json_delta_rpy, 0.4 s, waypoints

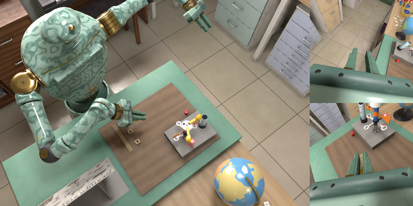R 558 28 169, 48 61 -63, 79 -62 -1, 9. L 498 543 278, 82 6 -57, 9 -100 1, 22. Camera 940 -242 1201, -34 31 -89, 73 69 -4

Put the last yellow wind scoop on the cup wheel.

{"right": {"position": {"x": 97.5, "y": 54.7, "z": 44.5}, "rotation": {"roll": 0.0, "pitch": -0.1, "yaw": -25.6}, "grip": 0.00}, "left": {"position": {"x": -0.2, "y": -0.1, "z": 0.1}, "rotation": {"roll": 0.0, "pitch": 0.0, "yaw": -0.1}}}
